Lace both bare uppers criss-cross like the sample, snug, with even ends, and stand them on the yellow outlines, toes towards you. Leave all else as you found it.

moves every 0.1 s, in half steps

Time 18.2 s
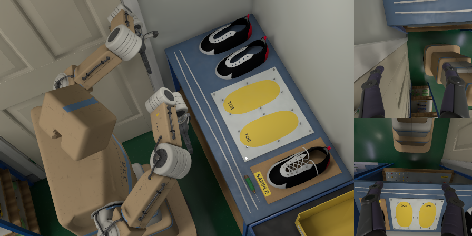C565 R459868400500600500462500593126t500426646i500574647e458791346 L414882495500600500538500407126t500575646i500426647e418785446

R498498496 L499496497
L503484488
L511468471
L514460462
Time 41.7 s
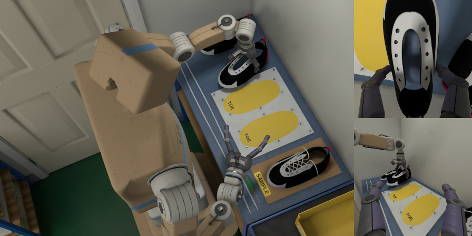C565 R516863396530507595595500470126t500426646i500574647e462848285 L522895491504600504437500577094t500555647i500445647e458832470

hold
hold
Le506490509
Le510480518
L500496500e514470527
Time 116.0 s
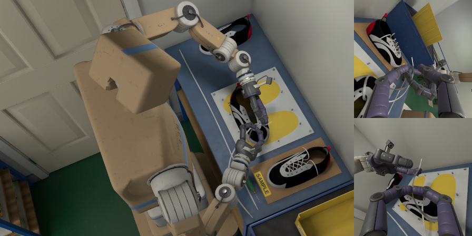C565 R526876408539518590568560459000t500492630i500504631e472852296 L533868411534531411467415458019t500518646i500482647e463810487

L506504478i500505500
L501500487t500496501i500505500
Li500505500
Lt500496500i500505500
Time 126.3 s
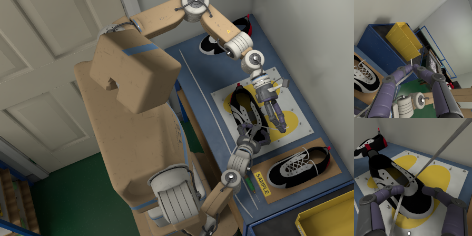C565 R529899416535547581588512455034t500475630i500525630e473854313 L543827385536530411455422456000t500506647i500493648e475787481

hold
hold
R498506499
R498514499
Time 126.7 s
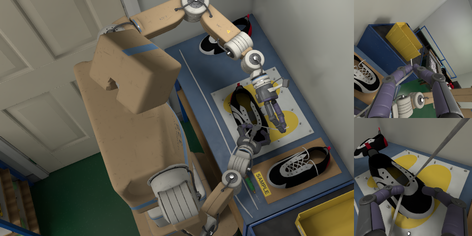C565 R529900416535547581589512455034t500475630i500525630e473854313 L543827385536530411455422456000t500506647i500493648e475787481

hold
hold
hold
R498498499
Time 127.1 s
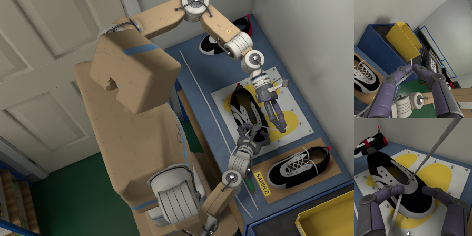C565 R529901416535547581589512455034t500475630i500525630e473854314 L543827385536530411455422456000t500506647i500493648e475787481

hold
hold
R500500500
R498502499
R498502499
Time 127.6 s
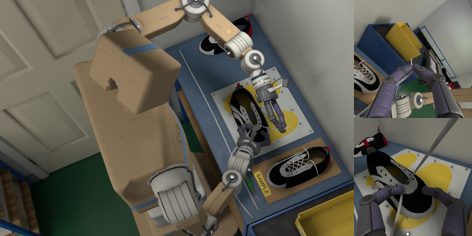C565 R529902416535547581589512455034t500475630i500525630e473854314 L543827385536530411455422456000t500506647i500493648e475787481

R498502499
hold
R498500499500500500500
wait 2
R498502499 L498496499
L499492497
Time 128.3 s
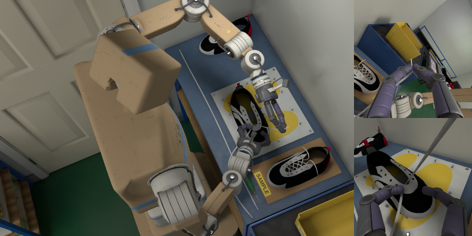C565 R529902416535546581589512455034t500475630i500525630e473854314 L543827385536530411455422456000t500506647i500493648e475787481

Rt500499500 L500490496
L500488496
L497498501
hold
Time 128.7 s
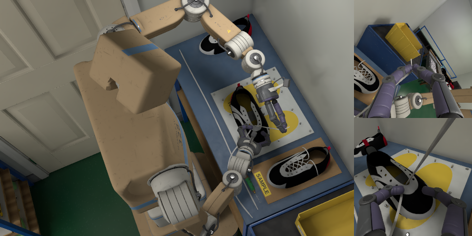C565 R529902416535547581589512455034t500475629i500525630e474854314 L543827385536530411455422456000t500505647i500493648e475786480

L496500500
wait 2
Rt500499502
hold
L497500501
L496502502
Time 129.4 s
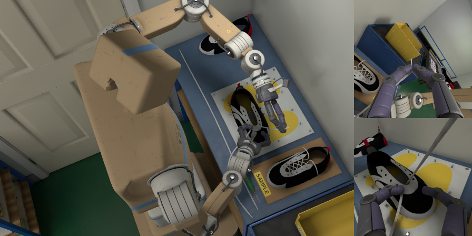C565 R529902416535547581589512455034t500475630i500525630e474854314 L543827385536530411455422456000t500505647i500493648e475787481

hold
Rt500498502
hold
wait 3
R491488492 L485488528
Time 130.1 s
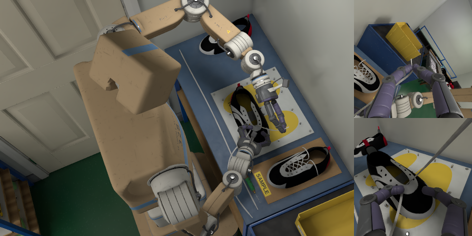C565 R529902416535547581589512455034t500475630i500525630e474854314 L543827385536530411455422456000t500505647i500493648e475787481

R488476485t500498502 L473480559
R490478489 L463474583500502500500
R492488490498500496500t500506499i500495500 L460476588
R489488465477496484500 L459480594502500504500
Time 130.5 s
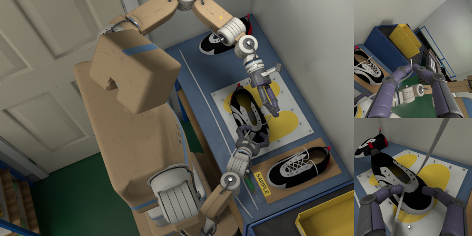C565 R527899414535547581589511455034t500474632i500525630e471854311 L537823400535530411455422456000t500505647i500493648e467783493

R481482435453492469500 L458486596502500508500
R474478412436488463500t500501498i500498499 L456488595503498511500
R471482402429484466500t500501499i500499500 L458492592503498511500
R470486395426478476500t500499499i500497499e522490457 L463494583503498511500
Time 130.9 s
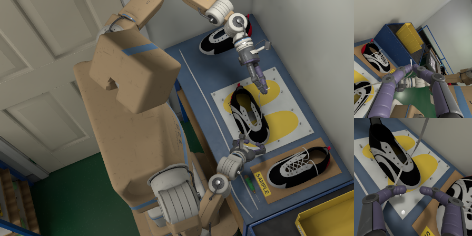C565 R523896398542567561590475466025t500479629i500521630e468853301 L529821420535533413461420454000t500505647i500493648e453779504

R470492395426472483500t500500501i500499501e555488463 L471498567503498511500
R471500393429466494500t500501500i500497500 L484498537502498508500
R471508391430462504500t500501501i500501501 L493498512
R475512391436460512500
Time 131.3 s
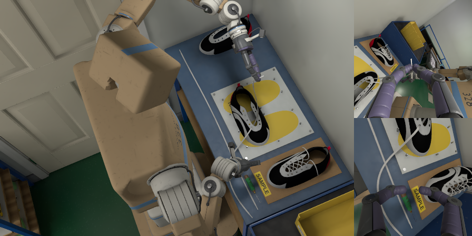C565 R516897376535588531592462504022t500480630i500518630e477850293 L526821430535536413466419452000t500505647i500493648e447777508

R476516389443456521500e426512521
R471526386451448531500e401516543 L497496498
R472534385457444539500
R478530414470458533500
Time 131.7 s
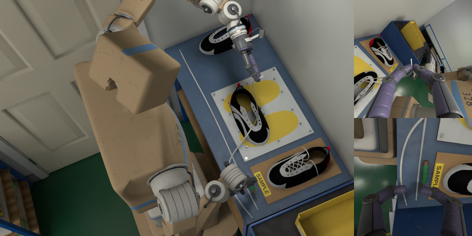C565 R511901355514599509590484541024t500480630i500520631e459853299 L525821430534536413466419452000t500505647i500493648e447777508

R487516452486478519500
R496504479493492507500
hold
L497498498
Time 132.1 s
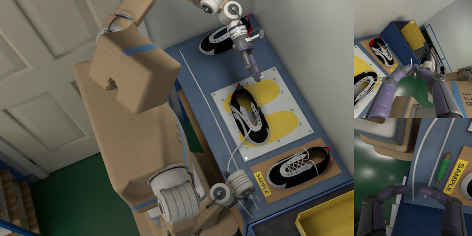C565 R508904346500600500583500555024t500480630i500520631e457853302 L526821430534536413466419452000t500505647i500493648e448777508

R498500499
hold
hold
R498498499
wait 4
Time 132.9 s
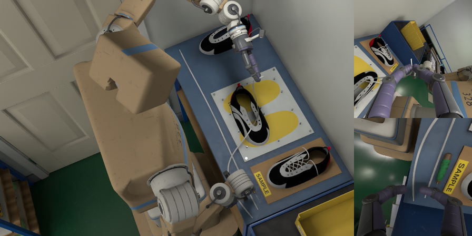C565 R508904346500600500584500555024t500480630i500520631e458853302 L526821430534536413466419452000t500505647i500493648e447777508

R501522498t500501499i500498499
R502546497500502500500t500503498i500495498
R499548497t500501499i500498499
R499534497t500502499i500496499
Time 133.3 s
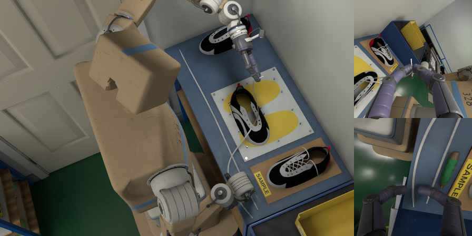C565 R509912346499600500584501554019t500482629i500517629e456853303 L526821430534536413466419452000t500505647i500493648e447777508

R498520499t500499501i500500501
R498510499t500502500i500497499
Rt500500501i500500501
R499500497t500503499i500496499
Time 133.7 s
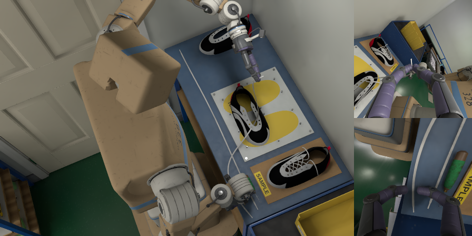C565 R509915346500600500584500554016t500483630i500515630e455853304 L526821430534536413466419452000t500505647i500493648e447777508

Rt500501500i500501501
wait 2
R498500499
hold
R498502499
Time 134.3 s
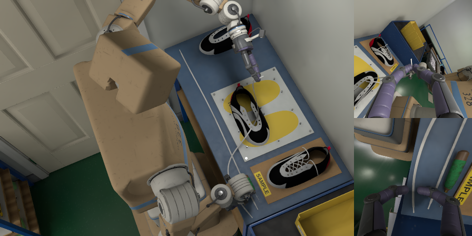C565 R509915346500600500584500554016t500483629i500516630e455853304 L526821430534536413466419452000t500505647i500493648e447777508

hold
R498502499
Rt500504501i500495501
hold
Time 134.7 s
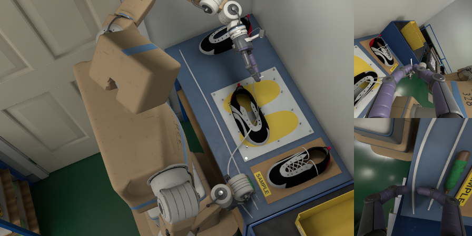C565 R509916346500600500584500554016t500483629i500516630e455853305 L526821430534536413466419452000t500505647i500493648e447777508

R499500497t500504500i500495500
Rt500504500i500495500
Ri500495500
Rt500503500i500495500
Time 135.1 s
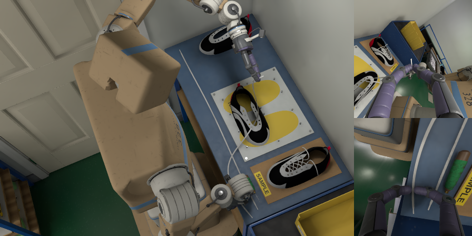C565 R509916346500600500584500554004t500489630i500510630e455853305 L526821430534536413466419452000t500505647i500493648e447777508

R498502499t500503500i500495500
Rt500504500
Ri500496501
Rt500504501i500496501
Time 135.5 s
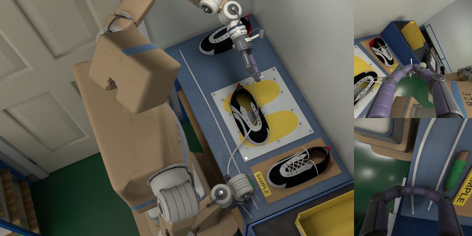C565 R509916346500600500584500554000t500492630i500506630e455853305 L526821430534536413466419452000t500505647i500493648e447777508

Rt500499500i500499500
R499502497t500503498i500495497
Rt500505497i500492495
R498500499t500506497i500491495
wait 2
R499502497
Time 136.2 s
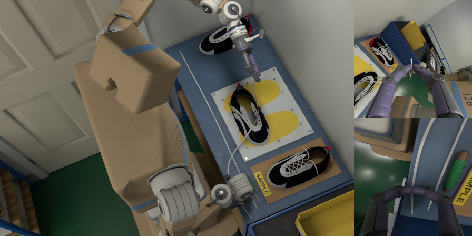C565 R509916346500600500584500554000t500492630i500505631e455853305 L526821430534536413466419452000t500505647i500493648e447777508

hold
hold
L500498496
hold
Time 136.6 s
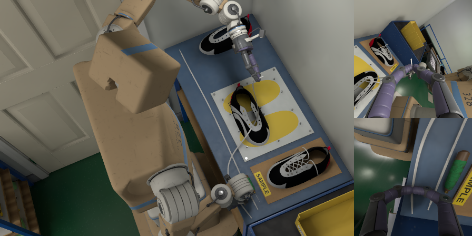C565 R509916346500600500584500554000t500492630i500505631e455853305 L526821430534536413466419452000t500505647i500493648e448777508

hold
hold
hold
R496478495
R498458496501502498500
